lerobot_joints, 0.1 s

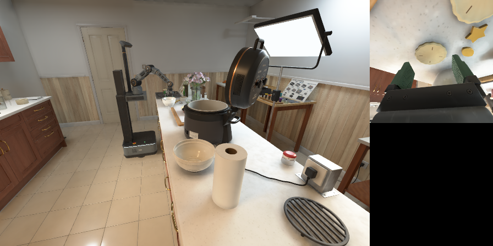R joints 37 48 81 -20 51 -82, 465 -367 42, -14 -23 -96, 85 -53 0, 84. Torso joints 568. Base. Camera 204 -2320 545, 21 89 -40, 97 -24 -1
{"j1.pos": 37.0, "j2.pos": 47.6, "j3.pos": 81.3, "j4.pos": -19.7, "j5.pos": 51.3, "j6.pos": -82.2, "grip.pos": 90, "t1.pos": 568.4, "forward.pos": 0.0, "left.pos": 0.0, "turn_left.pos": 0.0}

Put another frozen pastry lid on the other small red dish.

{"j1.pos": 39.7, "j2.pos": 47.0, "j3.pos": 80.8, "j4.pos": -9.1, "j5.pos": 51.3, "j6.pos": -91.6, "grip.pos": 90, "t1.pos": 568.4, "forward.pos": 0.0, "left.pos": 0.0, "turn_left.pos": 0.0}
